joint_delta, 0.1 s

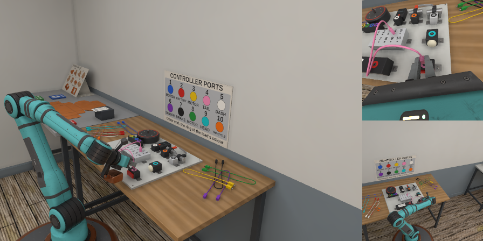R joints 81 -31 137 57 78 78, 285 -251 84, 81 8 -58, 10 -99 0, 12. Base. Camera -463 -1189 725, 72 61 -33, 66 -75 3

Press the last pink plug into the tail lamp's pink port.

R501501505499497494488 B500500500
